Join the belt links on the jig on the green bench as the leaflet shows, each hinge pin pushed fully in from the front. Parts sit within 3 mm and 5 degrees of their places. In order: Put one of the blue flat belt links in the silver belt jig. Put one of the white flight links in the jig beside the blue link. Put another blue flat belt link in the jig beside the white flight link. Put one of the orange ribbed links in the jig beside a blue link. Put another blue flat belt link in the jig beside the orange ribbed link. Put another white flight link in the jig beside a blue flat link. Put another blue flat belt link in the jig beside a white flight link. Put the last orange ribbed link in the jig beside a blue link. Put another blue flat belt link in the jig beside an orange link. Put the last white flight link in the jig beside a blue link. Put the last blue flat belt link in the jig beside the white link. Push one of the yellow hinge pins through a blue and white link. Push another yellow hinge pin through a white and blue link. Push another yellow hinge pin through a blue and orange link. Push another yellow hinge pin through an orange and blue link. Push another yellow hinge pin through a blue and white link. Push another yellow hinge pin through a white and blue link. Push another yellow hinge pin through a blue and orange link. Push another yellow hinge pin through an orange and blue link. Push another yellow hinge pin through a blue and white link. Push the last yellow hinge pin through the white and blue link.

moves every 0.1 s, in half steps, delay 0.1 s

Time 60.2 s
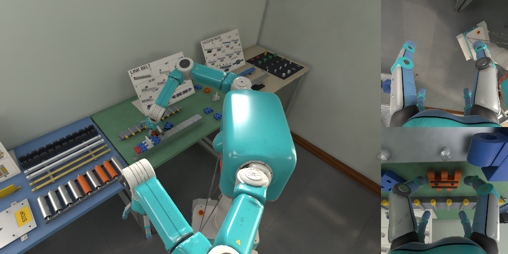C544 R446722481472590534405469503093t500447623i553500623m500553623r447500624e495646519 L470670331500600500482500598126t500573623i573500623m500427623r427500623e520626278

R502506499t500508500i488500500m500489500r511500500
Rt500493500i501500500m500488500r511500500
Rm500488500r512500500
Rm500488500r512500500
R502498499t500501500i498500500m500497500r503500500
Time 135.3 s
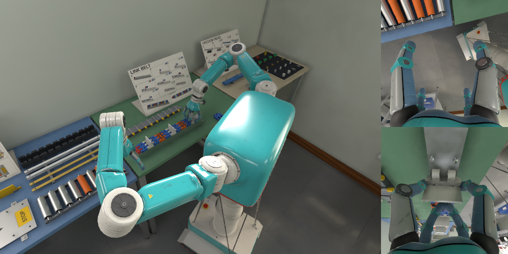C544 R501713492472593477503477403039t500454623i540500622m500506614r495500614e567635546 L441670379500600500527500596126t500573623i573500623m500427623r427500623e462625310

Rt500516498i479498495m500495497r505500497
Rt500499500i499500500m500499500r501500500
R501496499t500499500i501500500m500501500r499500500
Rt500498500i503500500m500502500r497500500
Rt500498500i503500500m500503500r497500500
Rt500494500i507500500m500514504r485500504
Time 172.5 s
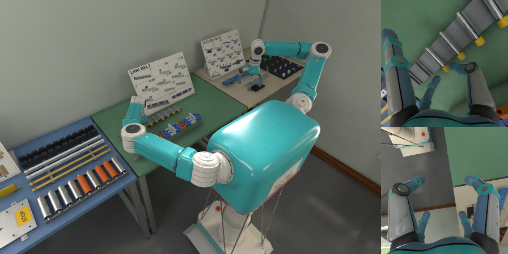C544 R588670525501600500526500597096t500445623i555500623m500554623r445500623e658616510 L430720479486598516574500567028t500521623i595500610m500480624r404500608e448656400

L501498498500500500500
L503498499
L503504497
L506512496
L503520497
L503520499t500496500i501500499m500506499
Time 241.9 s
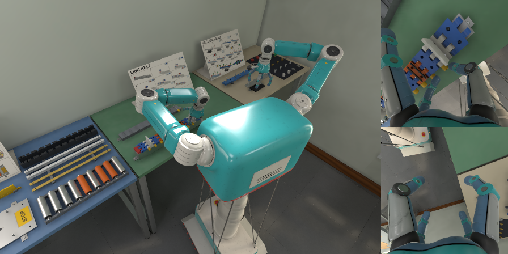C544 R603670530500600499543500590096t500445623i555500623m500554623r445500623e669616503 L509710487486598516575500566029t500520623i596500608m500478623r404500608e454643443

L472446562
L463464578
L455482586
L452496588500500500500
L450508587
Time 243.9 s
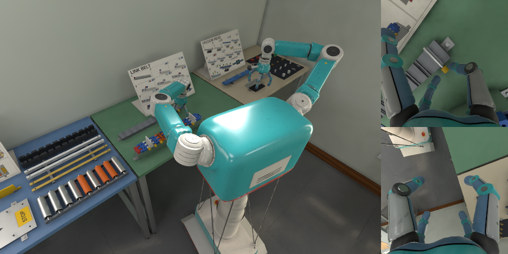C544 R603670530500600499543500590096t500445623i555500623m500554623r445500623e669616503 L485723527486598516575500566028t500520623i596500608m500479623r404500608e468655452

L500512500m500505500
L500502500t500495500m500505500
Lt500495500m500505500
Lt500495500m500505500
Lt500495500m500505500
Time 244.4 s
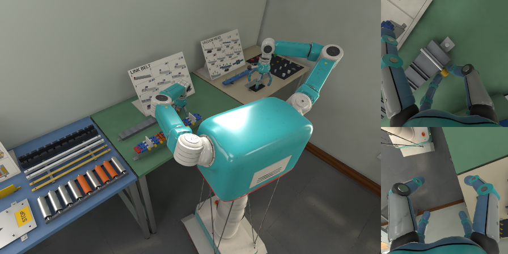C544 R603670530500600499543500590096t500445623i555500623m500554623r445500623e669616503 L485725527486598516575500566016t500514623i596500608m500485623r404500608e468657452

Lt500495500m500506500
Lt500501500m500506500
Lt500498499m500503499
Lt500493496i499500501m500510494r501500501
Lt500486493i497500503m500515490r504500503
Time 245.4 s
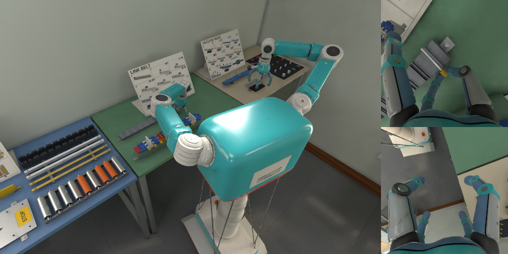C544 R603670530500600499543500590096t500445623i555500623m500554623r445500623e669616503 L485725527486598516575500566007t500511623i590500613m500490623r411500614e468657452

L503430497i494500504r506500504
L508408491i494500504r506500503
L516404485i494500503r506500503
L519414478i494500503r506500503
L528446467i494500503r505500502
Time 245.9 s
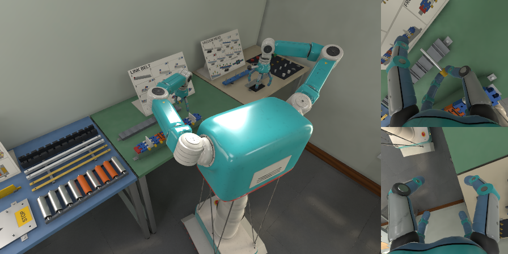C544 R603670530500600499543500590096t500445623i555500623m500554623r445500623e669616503 L487705525486598516575500566007t500511623i582500619m500490623r420500619e465647450

L540474457
L554490440i496500502r503500501
L568494425
L576496416
L576498416e497484495
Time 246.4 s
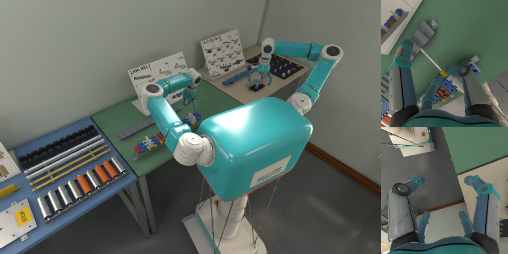C544 R603670530500600499543500590096t500445623i555500623m500554623r445500623e669616503 L500700510486598516575500566007t500511623i576500621m500490623r425500621e460640447

L576498416e506484501
L575498418e515488507
L569498425500500500500
L559502437
L543520452
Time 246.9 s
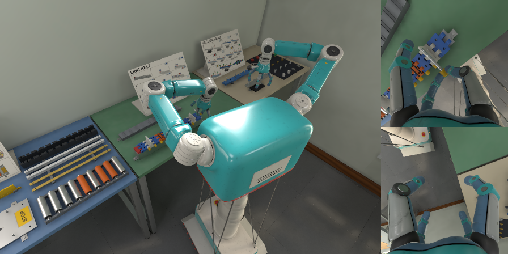C544 R603670529500600499543500590096t500445623i555500623m500554623r445500623e669616503 L519700489485598517575500566007t500511623i576500622m500490623r425500621e462637448

L532544466
L519564478
L511570486
L506552491
L503528497
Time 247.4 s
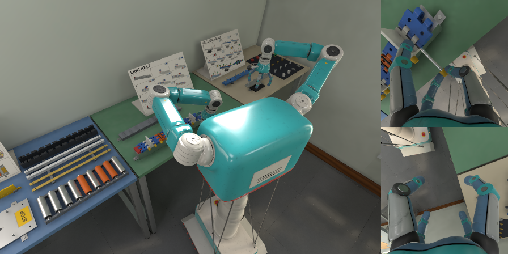C544 R603670530500600499543500590096t500445623i555500623m500554623r445500623e669616503 L526715482486598516575500567007t500511623i576500622m500490623r425500621e466644451

L500510500
hold
L500498498
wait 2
L500496502502498500500
L497496505
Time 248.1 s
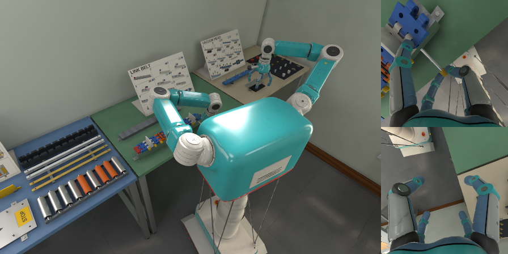C544 R603670529500600499543500590096t500445623i555500623m500554623r445500623e669616503 L526717482486598516575500566007t500511623i576500622m500490623r425500621e466646451

L494498509502498502500
L492498509
hold
L498496502
hold
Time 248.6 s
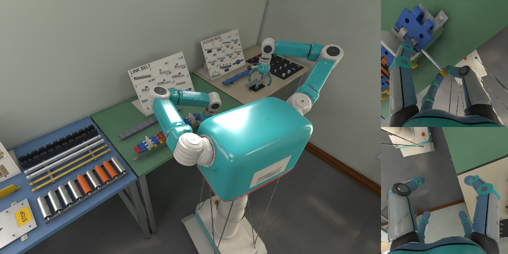C544 R603670530500600499543500590096t500445623i555500623m500554623r445500623e669616503 L524717484484597517574500568007t500511623i576500622m500490623r425500621e466646451

hold
L495498505
L487500514
L482500519
L479498522
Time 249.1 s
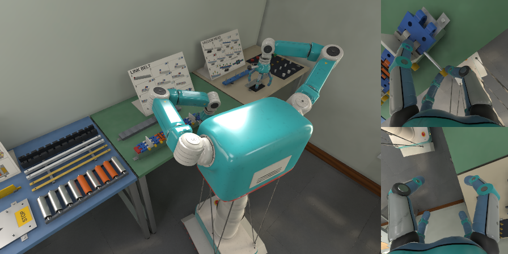C544 R603670529500600499543500590096t500445623i555500623m500554623r445500623e669616503 L523717486484597517574500567007t500511623i576500622m500490623r425500621e466646451

L476496524
L478498524
L479498522
L482498519t500489494m500514492
L489498512t500496498m500505498
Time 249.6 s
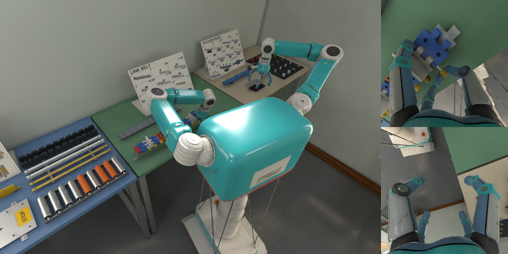C544 R603670529500600499543500590096t500445623i555500623m500554623r445500623e669616503 L517717492484597517574500567007t500511623i576500622m500490623r425500621e463647449

L494498507t500501500m500499500
Lt500502500m500498500
Lt500504500m500497500
Lt500504500m500496500
Lt500509500i510500495m500492500r490500495
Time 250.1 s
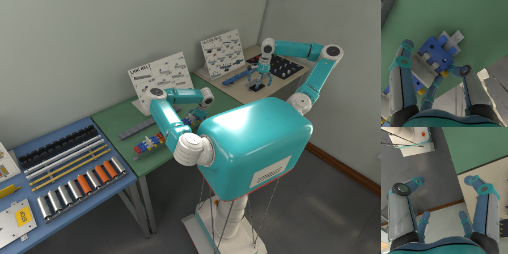C544 R603670530500600499543500590096t500445623i555500623m500554623r445500623e669616503 L515717494484597517574500568013t500513623i576500622m500487623r425500621e463647449

Lt500506500i514500492r487500493
Li515500491m500495500r484500491
Li511500492
Li508500494m500497500r493500495
Li505500496r495500496
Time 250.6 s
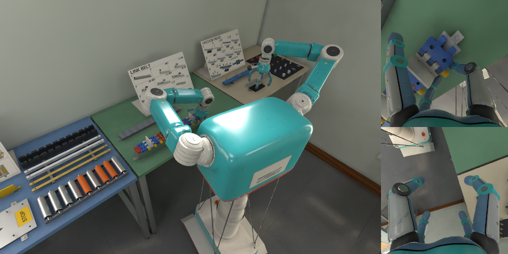C544 R603670530500600499543500590096t500445623i555500623m500554623r445500623e669616503 L515717494484597517574500567025t500520623i590500613m500482623r409500613e463647449

Li503500497m500497501
Lm500497501
Li501500499m500497501r499500499
Lm500497501
hold
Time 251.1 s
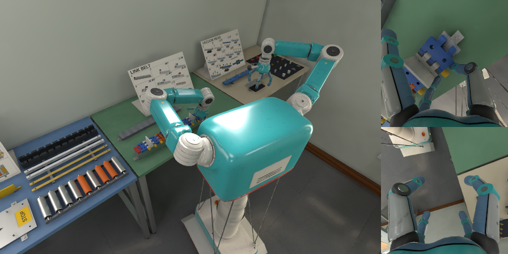C544 R603670530500600499543500590096t500445623i555500623m500554623r445500623e669616503 L515717494484597517574500567027t500520623i595500609m500480623r404500609e463647449

L503498495t500509500m500487501
L506496489t500517500m500477500
L506488489t500515500m500474499
L504476493m500475500
L495454495m500478500
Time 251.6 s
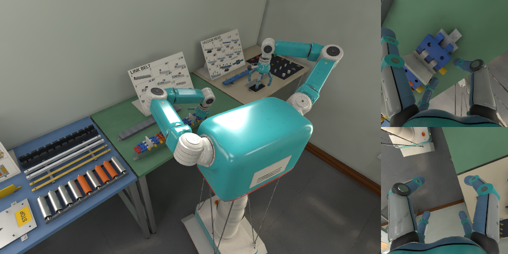C544 R603670530500600499543500590096t500445623i555500623m500554623r445500623e669616503 L517716493484597517574500567050t500534623i596500609m500471622r404500609e463646449

L488430491500496498500m500484500
L477416483498492498500m500502501
L463412472498486498500m500510501
L449418460497482497500m500512501
L438428454495478495500
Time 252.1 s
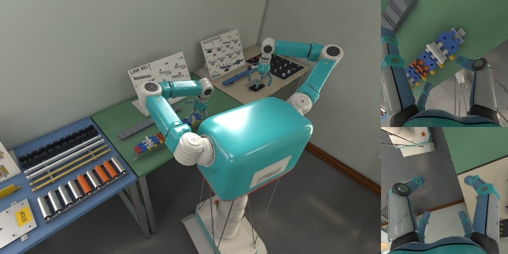C544 R603670530500600499543500590096t500445623i555500623m500554623r445500623e669616503 L512699489485598515570500572069t500537623i596500609m500455623r404500609e458636444

L431442448495476495500e442464436
L424452445495474495500m500502500e442468428
L421462440495472495500
L419476439495470495500m500501500
L417486439495470493500
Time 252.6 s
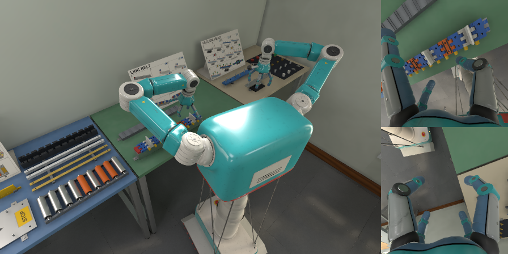C544 R603670529500600499543500590096t500445623i555500623m500554623r445500623e669616503 L493684475487599508552499586061t500537623i596500609m500462623r404500609e442627426

L416492437495470493500
L416496437495470493500
L416496437497470493500
L416496437497470493500
L417498437498470491500
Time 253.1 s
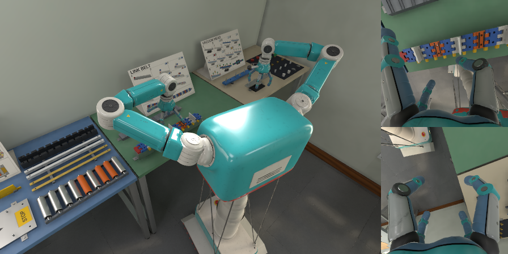C544 R603670530500600499543500590096t500445623i555500623m500554623r445500623e669616503 L470683459493600502526500597061t500537623i596500609m500463623r404500609e429628400

L421498440498472491500
L426498443499474494500
L440498454499478496500
L458498468498484498500
L477496483500492498500
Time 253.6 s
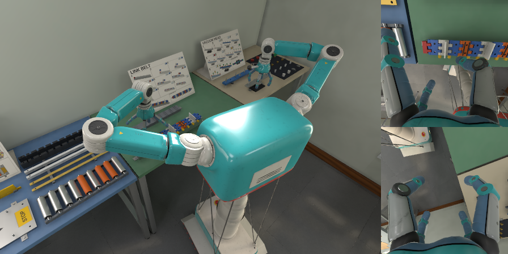C544 R603670529500600499543500590096t500445623i555500623m500554623r445500623e669616503 L450683444499600500501500600061t500537623i596500609m500463623r404500609e427628374

hold
L498498498
hold
hold
hold
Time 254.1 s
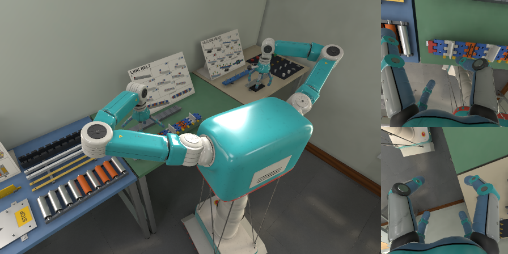C544 R603670529500600499543500590096t500445623i555500623m500554623r445500623e669616503 L447683442500600500498500600061t500537623i596500609m500463623r404500609e428628371

hold
hold
hold
hold
hold
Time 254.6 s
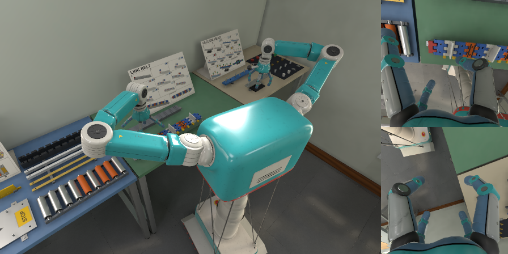C544 R603670529500600499543500590096t500445623i555500623m500554623r445500623e669616503 L447683442500600500498500600061t500537623i596500609m500463623r404500609e428628371

done
